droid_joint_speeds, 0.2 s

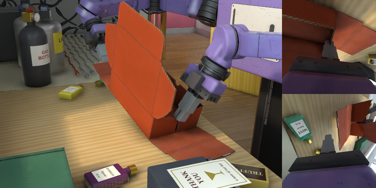R joints 116 80 62 99 -20 -92 38, 468 -325 829, -1 64 -77, -1 77 64, 0. L joints 95 52 82 130 -93 -79 115, 458 88 789, 44 -23 -87, -7 95 -29, 2. Torso joints 571. Base. Camera 910 651 1119, -48 -80 -36, -86 51 0

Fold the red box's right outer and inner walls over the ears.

[0.00, 0.00, 0.00, -0.01, 0.00, 0.00, -0.01, 1.00, -0.01, 0.01, 0.00, 0.00, -0.02, 0.03, 0.00, 1.00, 0.000, 0.000, 0.000, 0.00]
